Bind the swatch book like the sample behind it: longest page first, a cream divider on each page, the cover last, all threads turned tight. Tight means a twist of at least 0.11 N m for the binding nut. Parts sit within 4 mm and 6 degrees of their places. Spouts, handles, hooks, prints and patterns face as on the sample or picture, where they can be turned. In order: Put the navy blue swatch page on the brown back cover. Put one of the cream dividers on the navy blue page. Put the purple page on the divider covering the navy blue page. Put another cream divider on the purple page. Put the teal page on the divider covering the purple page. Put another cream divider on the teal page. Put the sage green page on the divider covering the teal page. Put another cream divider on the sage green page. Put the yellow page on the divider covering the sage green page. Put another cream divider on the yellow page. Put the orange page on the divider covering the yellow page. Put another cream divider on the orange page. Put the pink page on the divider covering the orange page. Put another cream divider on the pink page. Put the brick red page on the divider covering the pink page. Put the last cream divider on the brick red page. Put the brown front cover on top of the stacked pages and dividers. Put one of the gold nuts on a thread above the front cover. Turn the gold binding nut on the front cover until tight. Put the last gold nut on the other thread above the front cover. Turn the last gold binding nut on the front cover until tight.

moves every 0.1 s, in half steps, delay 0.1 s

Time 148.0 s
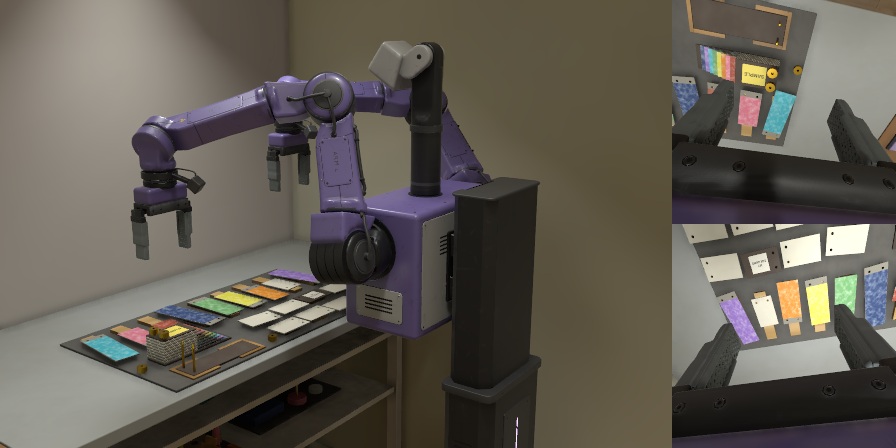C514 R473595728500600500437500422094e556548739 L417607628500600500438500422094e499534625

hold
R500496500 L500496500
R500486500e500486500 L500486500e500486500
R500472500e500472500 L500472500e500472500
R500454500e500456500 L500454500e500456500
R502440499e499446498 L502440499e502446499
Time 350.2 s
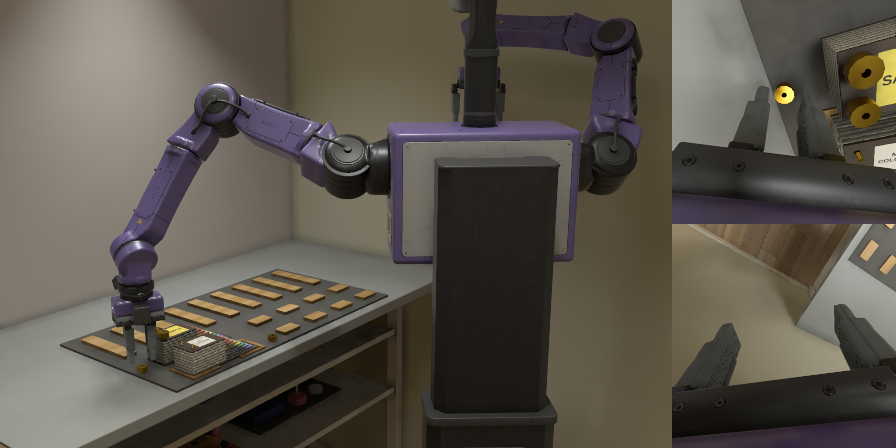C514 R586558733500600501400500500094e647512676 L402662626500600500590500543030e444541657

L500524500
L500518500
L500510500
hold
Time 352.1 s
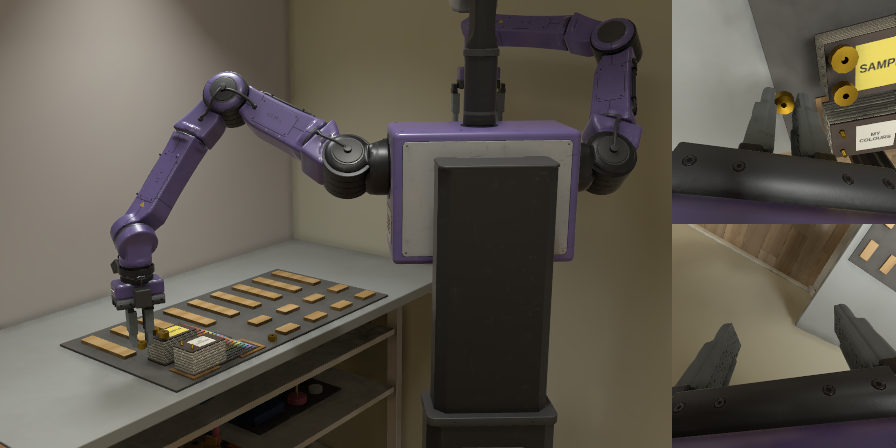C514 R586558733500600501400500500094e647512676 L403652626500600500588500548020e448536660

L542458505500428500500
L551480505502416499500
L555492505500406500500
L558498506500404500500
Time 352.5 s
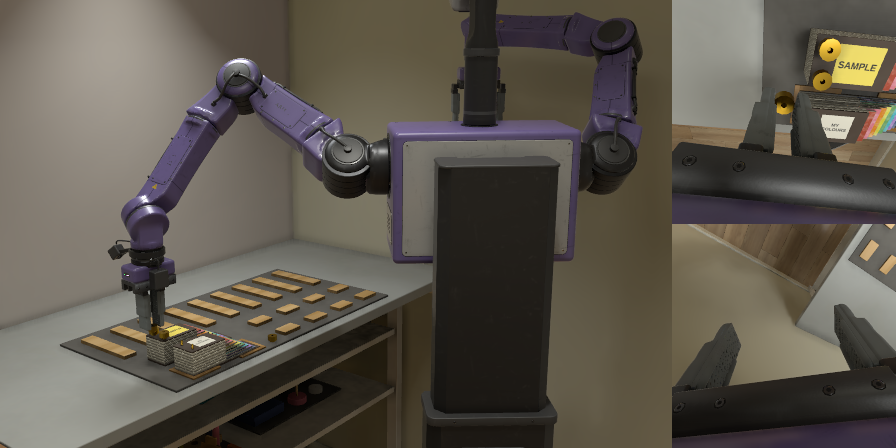C514 R586558733500600501400500500094e647512676 L408645627500600500569500572020e454530664

L558498506500404500500
L555500505500410500500e525488519
L548500504502422499500e519494518
L537502503501438497500e515496513
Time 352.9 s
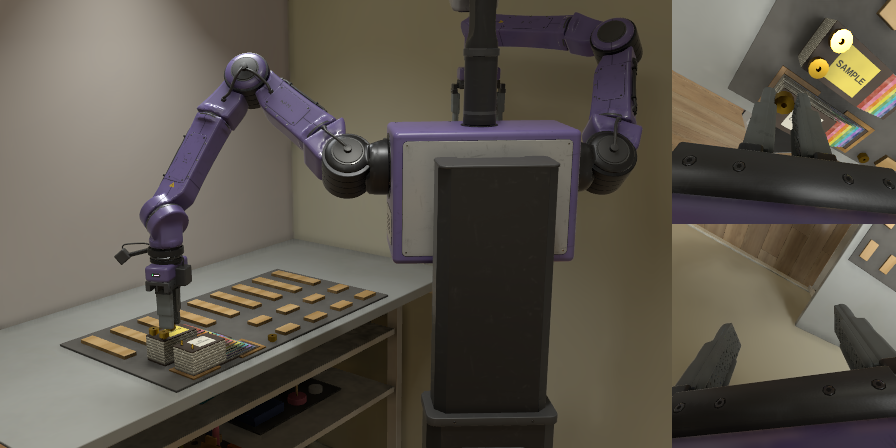C514 R586558733500600501400500500094e647512676 L418645628499600500519500598020e458527667

L525510502501458497500e503502507
L514518502499474498500e496506500
L507524501e489510496
L504524500e486510493
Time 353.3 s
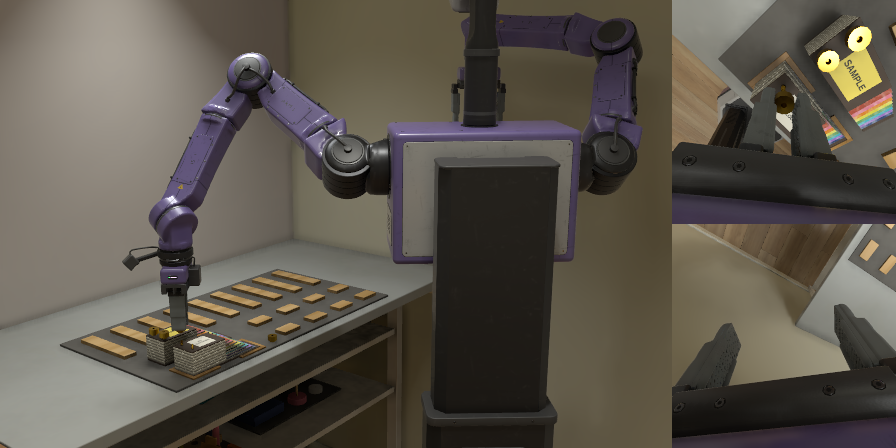C514 R586558733500600501400500500094e647512676 L422646628500600500495500600020e459527669

L502518499e489508494
Le494504496
L500504500501500502500
hold
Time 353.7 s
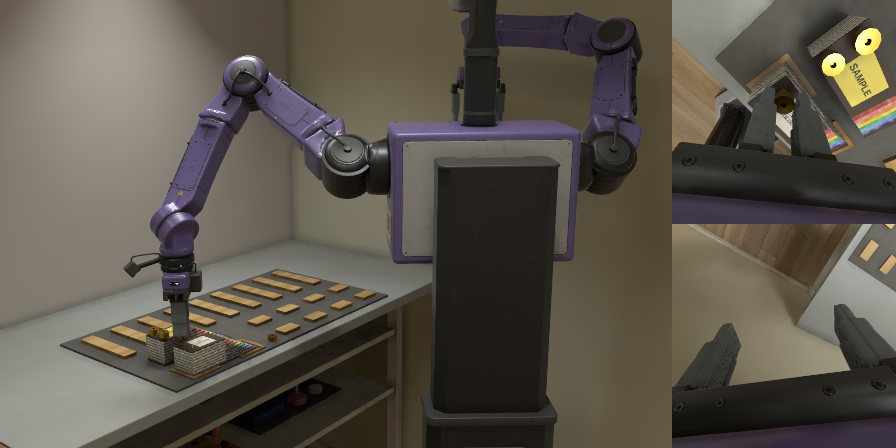C514 R586558733500600501400500500094e647512676 L423649628500600500494500600020e457528668

hold
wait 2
L500502500
L500506500
L500508500
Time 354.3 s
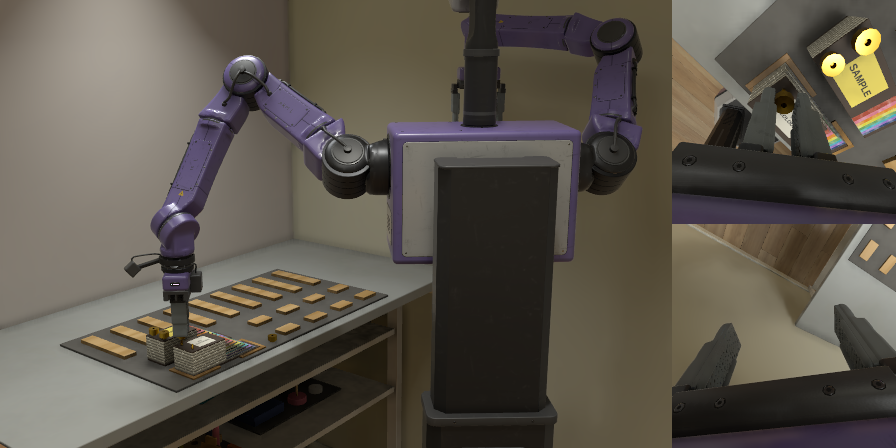C514 R586558733500600501400500500094e647512676 L422649628500600500493500600020e457528667

L500510500
L500510500
L500500500
hold
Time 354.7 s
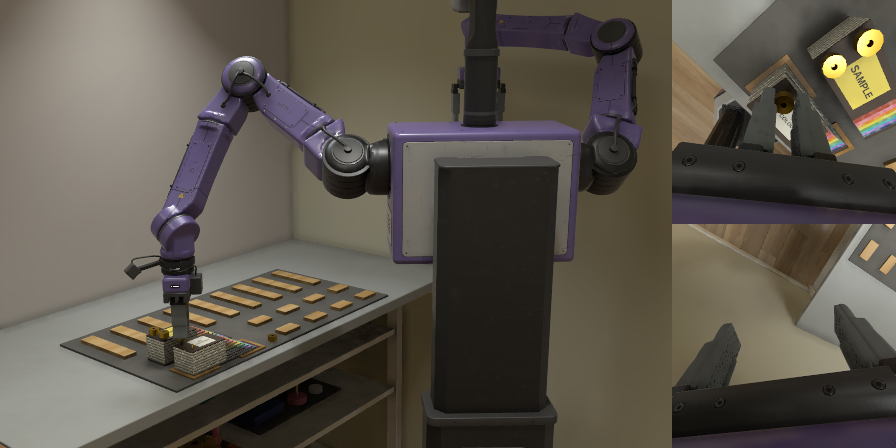C514 R586558733500600501400500500094e647512676 L422650628500600500493500600020e456529667

hold
hold
hold
hold
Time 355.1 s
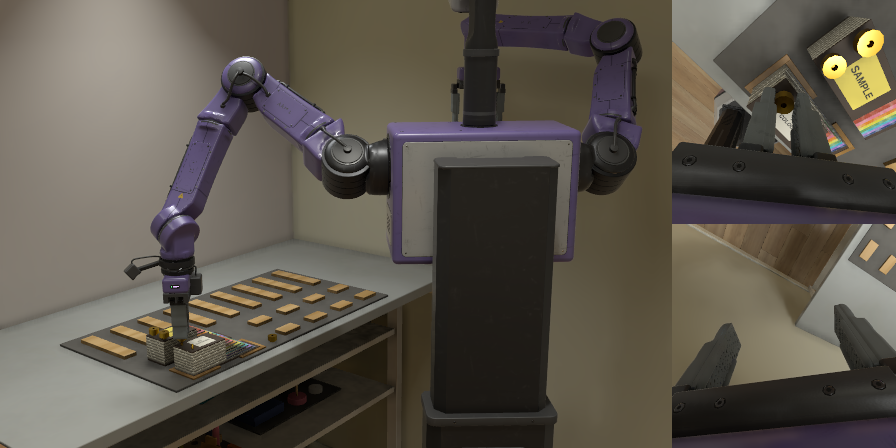C514 R586558733500600501400500500094e647512676 L422650628500600500493500600020e456529667

hold
L499498498
L499496498
L502498499
L502502499
L502508499
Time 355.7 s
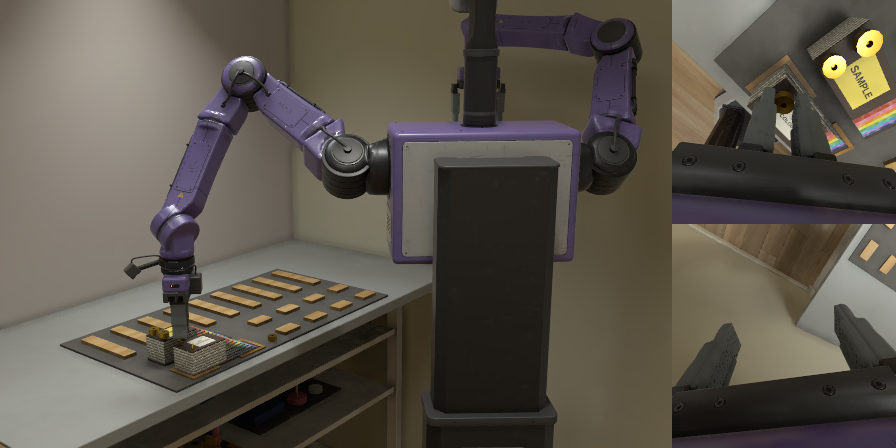C514 R586558733500600501400500500094e647512676 L422650628500600500493500600020e456528667

L500510500
L500510500
L500510500
L500508500
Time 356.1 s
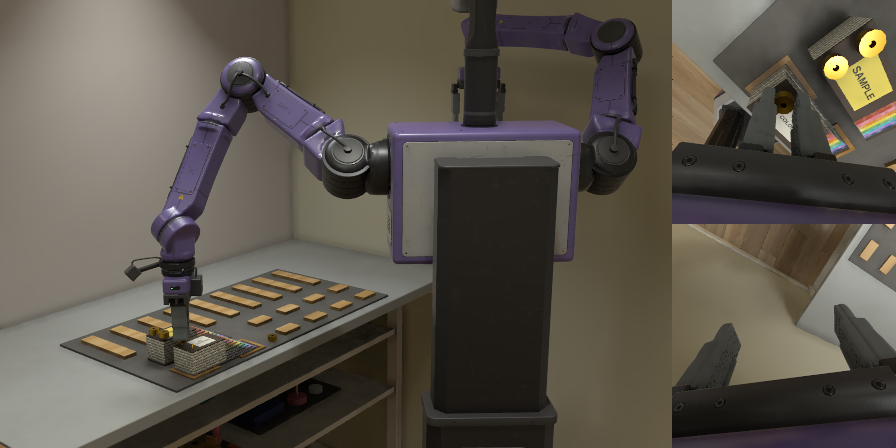C514 R586558733500600501400500500094e647512676 L422651628500600500493500600020e456529667

hold
L500500500
hold
hold
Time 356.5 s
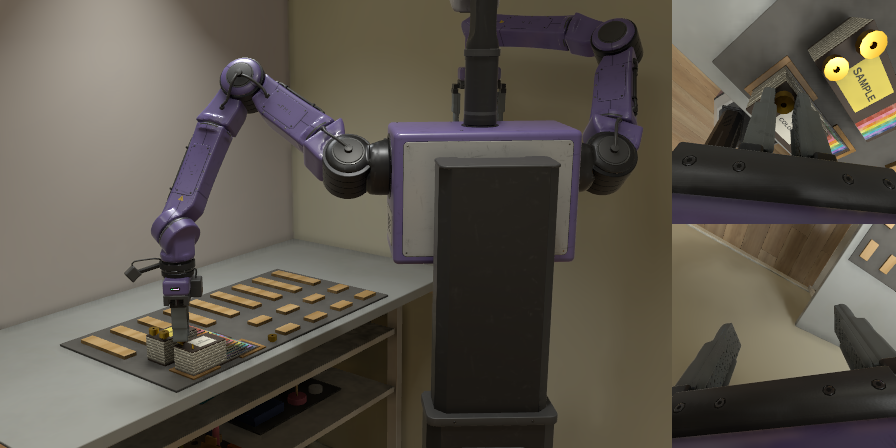C514 R587558733500600501400500500094e647512676 L422652628499600500493500600020e455529666

hold
hold
hold
L500502500500544500500
L500502500500586500500
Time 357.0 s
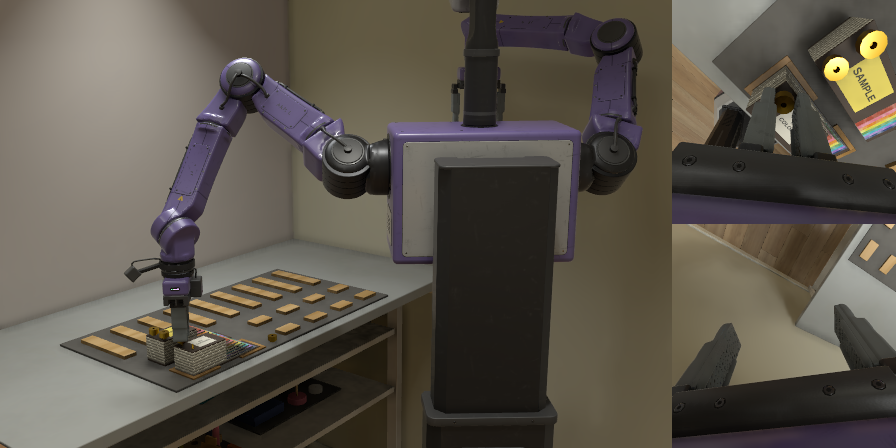C514 R586558733500600501400500500094e647512676 L422652628500600500493500600020e455529666

L500504500500624500500
L500504500500638500500e496496491
L500504500500644500500
L500504500500646500500
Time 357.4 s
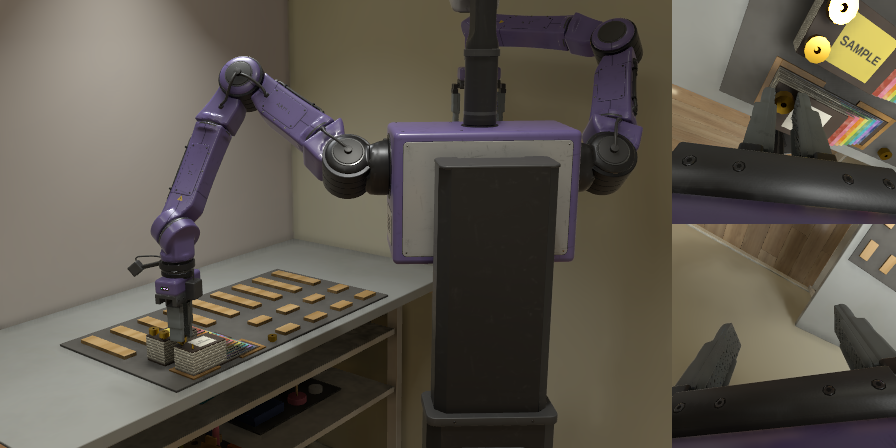C514 R586558733500600501400500500094e647512676 L422652628500600500536500593020e455528665

L500504500500646500500
L500504500500646500500
L500504500500646500500e495492485
L500504500500646500500
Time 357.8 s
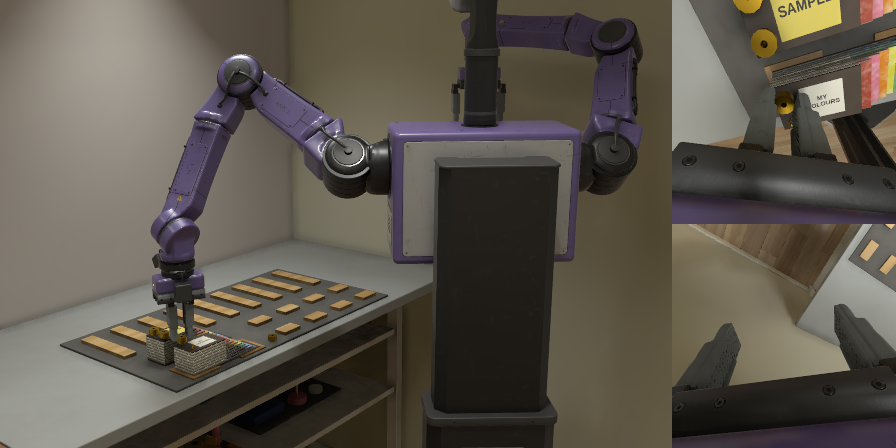C514 R586558733500600501400500500094e647512676 L422652628500600500595500532020e454527663

L500504500500646500500
L500504500500642500500
L500504500500618500500
L500504500500590500500
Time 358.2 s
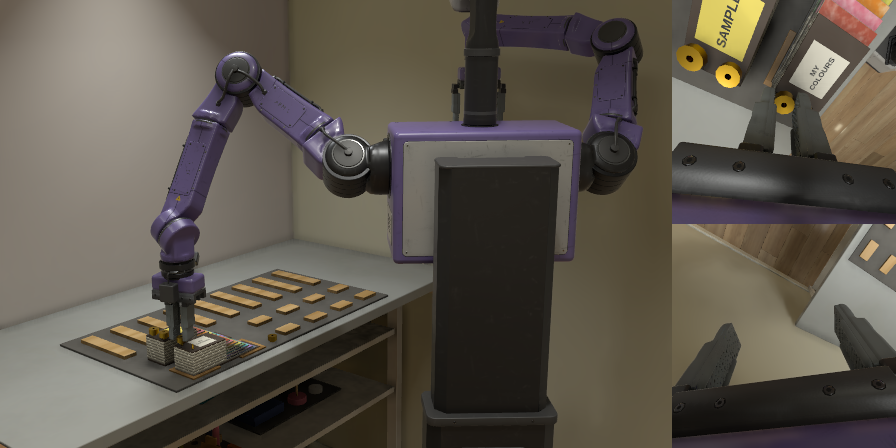C514 R587558733500600501400500500094e647512676 L423652628500600500590500456020e454526660

L499504498500566500500
L500504500500554500500
L500504500500550500500
L500504500500552500500e498498492
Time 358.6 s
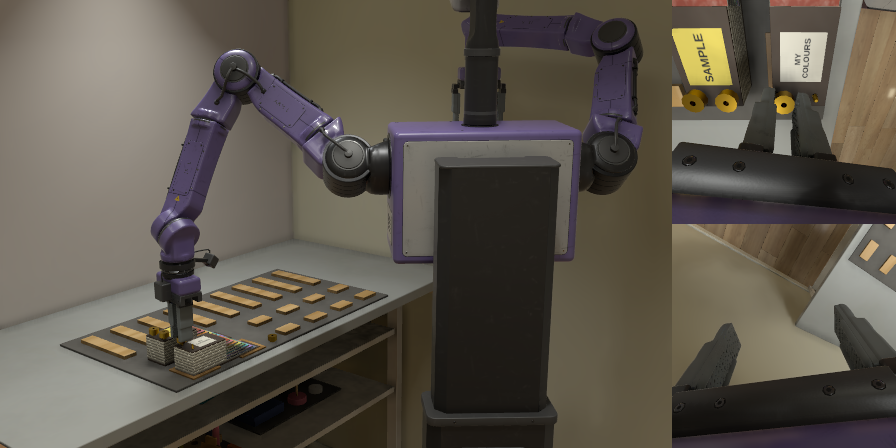C514 R587558733500600501400500500094e647512676 L423652628500600500562500422020e453524657

L499504498500576500500
L499504498500606500500
L499504498500630500500
L499504498500640500500
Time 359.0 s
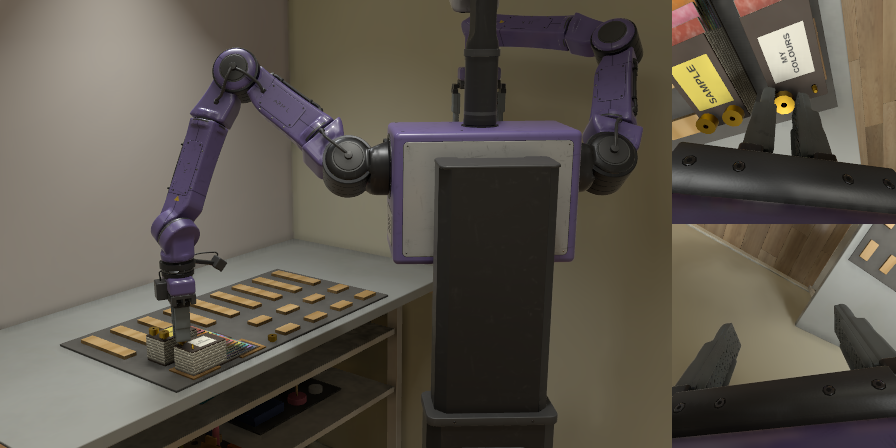C514 R587558733500600501400500500094e647512676 L423652628500600500530500404020e453523655

L499504498500644500500e494492474
L500504500500646500500e497498488
L500504500500646500500e497500495
L500504500500646500500e498502496
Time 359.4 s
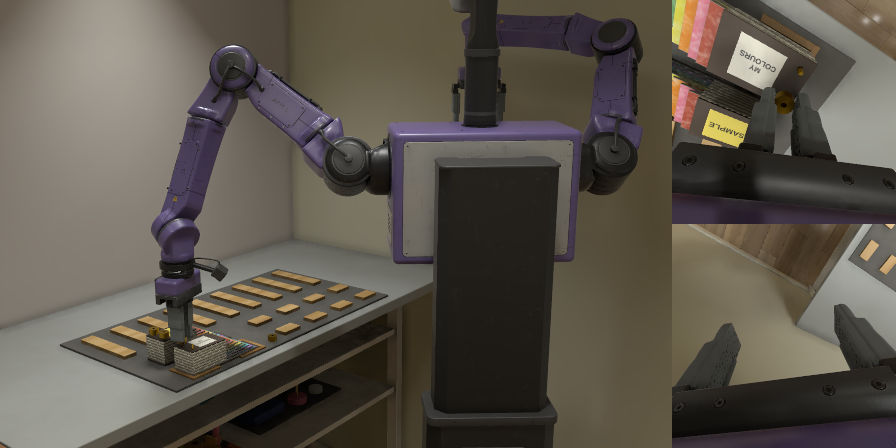C514 R587558733500600501400500500094e647512676 L423652628500600500455500410020e452522651

L500504500500646500500e496502497
L500504500500646500500e497502499
L500504500500646500500e497502499
L500504500500646500500
